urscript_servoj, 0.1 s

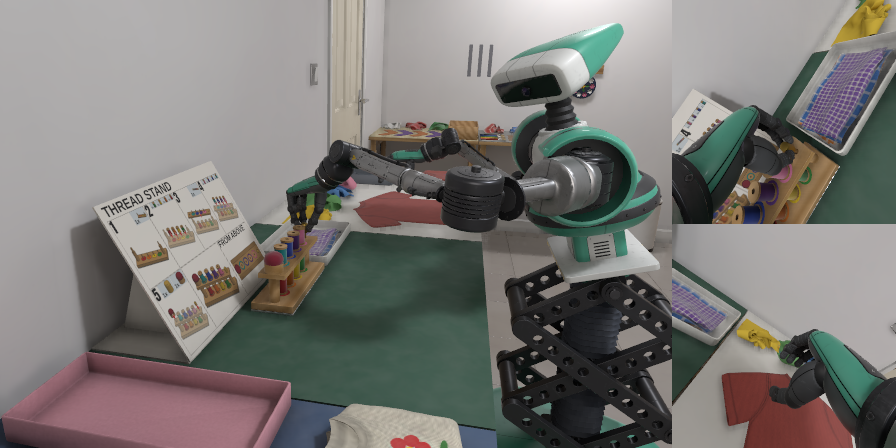R joints 14 52 10 140 29 -74 38, 522 -296 129, 40 -3 -92, 91 -8 40, 47, tips 14 16 124, 21 78 125, 4 78 125, -13 78 122, -28 80 110. L joints 105 50 -85 94 71 -54 20, 666 158 121, 15 2 -99, -87 47 -12, 8, tips 15 -35 124, 24 -57 125, 6 -59 125, -10 -43 56, -22 -42 50. Torso joints 134. Base. Camera 331 1307 496, 21 -93 -30, -97 -22 1
servoj([0.2396, 0.9104, 0.1736, 2.4396, 0.5054, -1.2970, 0.6637]) # right
rq_move(130) # right
set_thumb([0.014, 0.016, 0.124]) # right
set_index([0.021, 0.078, 0.125]) # right
set_middle([0.004, 0.078, 0.125]) # right
set_ring([-0.013, 0.078, 0.122]) # right
set_little([-0.028, 0.080, 0.110]) # right
servoj([1.8302, 0.8672, -1.4748, 1.6472, 1.2368, -0.9476, 0.3541]) # left
rq_move(233) # left
set_thumb([0.015, -0.035, 0.124]) # left
set_index([0.024, -0.057, 0.125]) # left
set_middle([0.006, -0.059, 0.125]) # left
set_ring([-0.010, -0.043, 0.056]) # left
set_little([-0.022, -0.042, 0.050]) # left
set_torso([0.134])
set_base([0.000, 0.000, 0.0000])

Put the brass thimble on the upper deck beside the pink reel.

set_thumb([0.015, 0.016, 0.124]) # right
set_ring([-0.012, 0.079, 0.122]) # right
set_little([-0.028, 0.079, 0.110]) # right
servoj([1.8260, 0.8666, -1.4757, 1.6466, 1.2333, -0.9439, 0.3548]) # left
rq_move(255) # left
set_thumb([0.017, -0.047, 0.120]) # left
set_index([0.022, -0.049, 0.122]) # left
set_middle([0.006, -0.053, 0.122]) # left
